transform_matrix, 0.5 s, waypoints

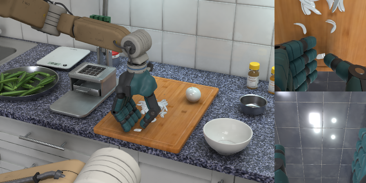R 662 -241 1108, 0 0 -100, 0 100 0, 156, tips 0 -96 181, 43 93 184, 14 93 184, -14 93 184, -43 93 184. L 339 530 964, 0 0 -100, 100 2 0, 15, tips 0 22 180, 43 -19 183, 14 -19 183, -14 -19 183, -43 -19 183. Camera 881 -605 1719, -38 80 -46, 91 42 -2
right matrix: -1.000 -0.001 -0.002 0.662 -0.001 1.000 -0.003 -0.241 0.002 -0.003 -1.000 1.108; gripper: 0.156; thumb: 0.000 -0.096 0.181; index: 0.043 0.093 0.184; middle: 0.014 0.093 0.184; ring: -0.014 0.093 0.184; little: -0.043 0.093 0.184
left matrix: -0.021 1.000 0.000 0.339 1.000 0.021 0.003 0.530 0.003 0.000 -1.000 0.964; gripper: 0.015; thumb: 0.000 0.022 0.180; index: 0.043 -0.019 0.183; middle: 0.014 -0.019 0.183; ring: -0.014 -0.019 0.183; little: -0.043 -0.019 0.183

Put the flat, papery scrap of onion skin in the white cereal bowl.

right matrix: -1.000 -0.001 -0.001 0.662 -0.001 1.000 -0.002 -0.241 0.001 -0.002 -1.000 1.107
left matrix: -0.029 1.000 -0.001 0.338 1.000 0.029 0.002 0.530 0.002 -0.001 -1.000 0.954; gripper: 0.013; thumb: 0.000 0.021 0.181; index: 0.043 -0.018 0.184; middle: 0.014 -0.018 0.184; ring: -0.014 -0.018 0.184; little: -0.043 -0.018 0.184
